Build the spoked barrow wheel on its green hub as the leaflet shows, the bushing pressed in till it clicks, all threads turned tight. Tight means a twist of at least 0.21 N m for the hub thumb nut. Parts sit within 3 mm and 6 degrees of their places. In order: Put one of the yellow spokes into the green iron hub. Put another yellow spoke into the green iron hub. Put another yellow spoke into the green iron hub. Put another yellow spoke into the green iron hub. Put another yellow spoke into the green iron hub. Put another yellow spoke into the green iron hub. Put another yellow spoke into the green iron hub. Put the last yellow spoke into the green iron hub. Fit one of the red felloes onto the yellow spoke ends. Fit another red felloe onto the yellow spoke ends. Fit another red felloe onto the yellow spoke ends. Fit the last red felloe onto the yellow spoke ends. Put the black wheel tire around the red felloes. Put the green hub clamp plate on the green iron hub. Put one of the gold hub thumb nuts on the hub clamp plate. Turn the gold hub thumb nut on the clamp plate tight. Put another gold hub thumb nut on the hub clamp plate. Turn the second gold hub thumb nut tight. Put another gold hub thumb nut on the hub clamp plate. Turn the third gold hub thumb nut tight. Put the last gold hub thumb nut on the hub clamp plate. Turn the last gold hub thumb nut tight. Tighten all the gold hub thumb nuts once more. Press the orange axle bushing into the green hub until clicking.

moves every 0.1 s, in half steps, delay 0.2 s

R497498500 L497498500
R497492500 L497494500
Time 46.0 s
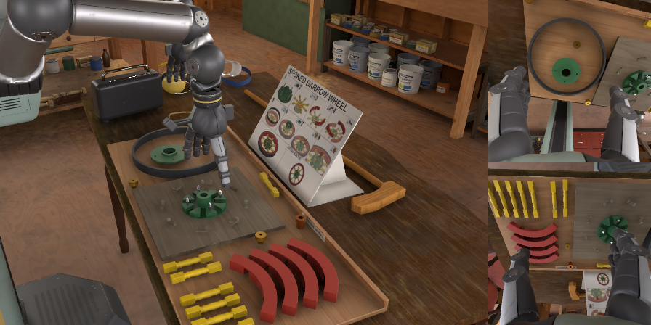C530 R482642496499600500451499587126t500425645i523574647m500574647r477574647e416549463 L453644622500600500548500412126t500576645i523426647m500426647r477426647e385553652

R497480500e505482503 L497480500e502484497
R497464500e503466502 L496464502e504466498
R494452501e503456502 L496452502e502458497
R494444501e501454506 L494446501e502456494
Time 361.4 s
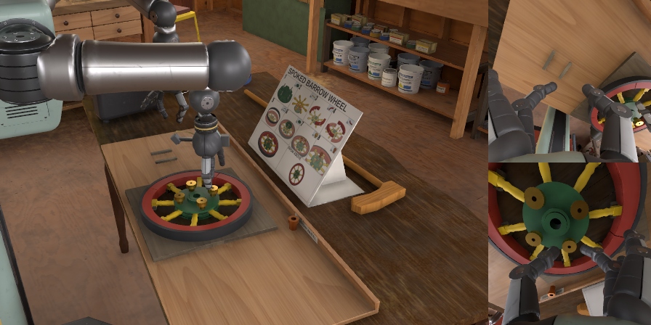C530 R473682547500600501501499600036t500473645i523590638m500526647r477591638e490580483 L444666613500600499581499441040t500529645i523397629m500472646r477397629e389558649

R453518518497446500500i500507495
R469526510500464500500r500504497e488506534
R485526504500480500500e494506515
R494516501i500501499
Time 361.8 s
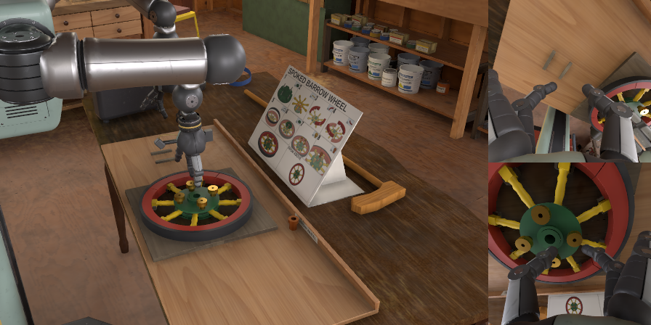C530 R462685551500600500458500591038t500472645i523602630m500527647r477601630e487580492 L443666613500600499581499441040t500529645i523397629m500472646r477397629e389558649

Ri500502498
R500500497
hold
hold
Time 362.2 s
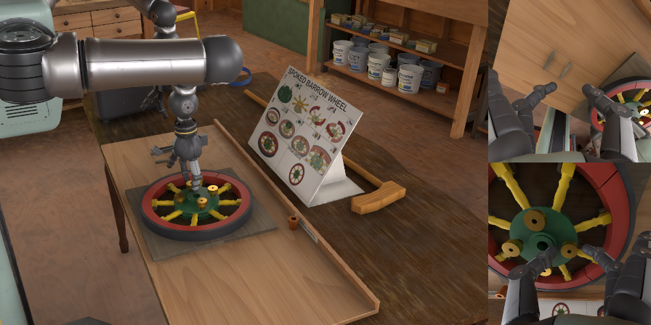C530 R461688552500600500454500589038t500472645i523601631m500527647r477602629e486581493 L443666613500600499581499441040t500529645i523397629m500472646r477397629e389558649

hold
Rt500504500i500502498m500496500
R500500497t500505500m500495500
Rt500505500m500495500
Rt500505500m500495500
Rt500505500m500495500
Rt500505500m500495500
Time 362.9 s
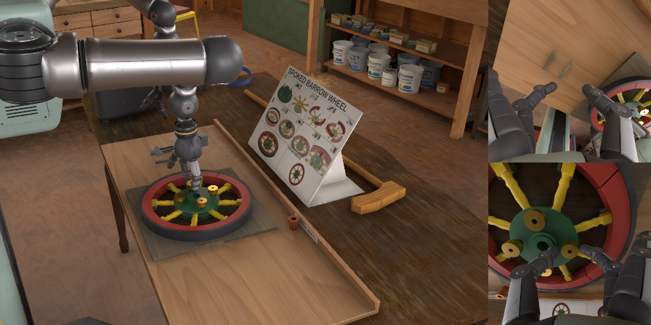C530 R461689552500600500454500589030t500476645i523600631m500523647r477602629e486581493 L443666613500600499581499441040t500529645i523397629m500472646r477397629e389558649

Rt500505500m500495500
R498498499500502500500t500505498i500502498m500492497
Rt500514494i500499500m500478490r500497503
R498500499500502500500t500523489i500496503m500465481r500494505
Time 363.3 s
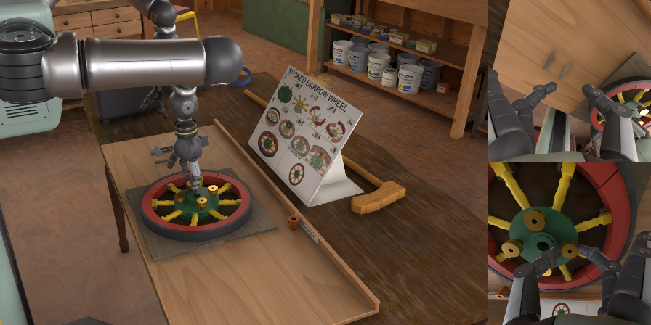C530 R461688552500600500454500589023t500479645i523600631m500520647r477602629e486581493 L443666613500600499581499441040t500529645i523397629m500472646r477397629e389558649

R500498497503504500500t500526488i500494505m500463479r500494505
R500498497503508500500t500526488i500495504r500494505
R500498497500514500500t500525488i500497502r500494505
R498496499500518500500i500497502r500494505
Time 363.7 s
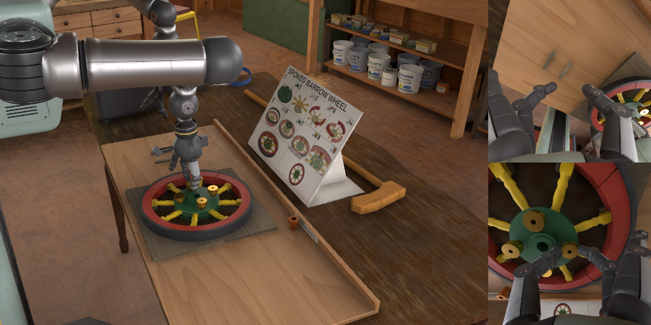C530 R461689552500600501457500590019t500481644i523593637m500518646r477597634e487582492 L443666613500600499581499441040t500529645i523397629m500472646r477397629e389558649

R498498499500520500500m500463479r500494504
R498498499500518500500i500497502
R497496498500514500500
R498498499500498500500
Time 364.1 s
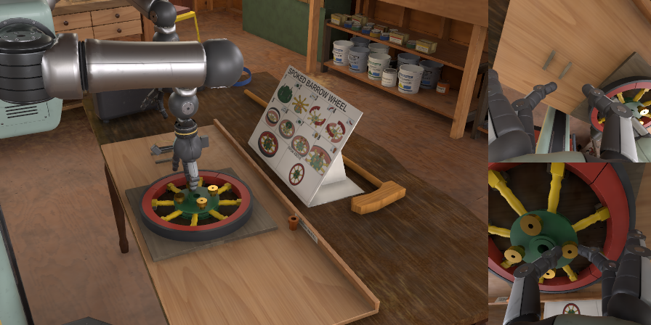C530 R461689552500600500468500595019t500481644i523590639m500518646r477589640e487583492 L444666613500600499581499441040t500529645i523397629m500472646r477397629e389558649

hold
R500498497
hold
hold
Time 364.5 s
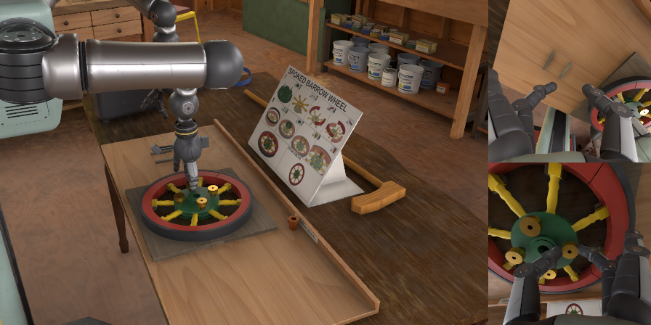C530 R461689552500600500468500595019t500481644i523588641m500518646r477585643e487583492 L443666613500600499581499441040t500529645i523397629m500472646r477397629e389558649

Rt500521490i500499500m500468484
R500496497t500509497m500486495r500502499
R498494499t500499500i500501500m500500501r500501500
R498490499m500501500
R500484497
R500480497t500500499m500500499r500499500
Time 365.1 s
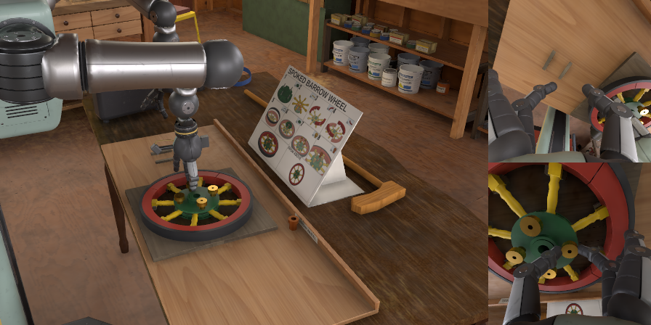C530 R461688552500600500468500595023t500479645i523588640m500520647r477585642e487583492 L444666613500600499581499441040t500529645i523397629m500472646r477397629e389558649

R498474496t500498499i500501499m500501499r500502499
R498472496t500494500i500505496m500506500r500506496
R502482494500488500500t500492500i500509494m500507500r500512492
R501494491500472500500t500494501i500511492r500511492
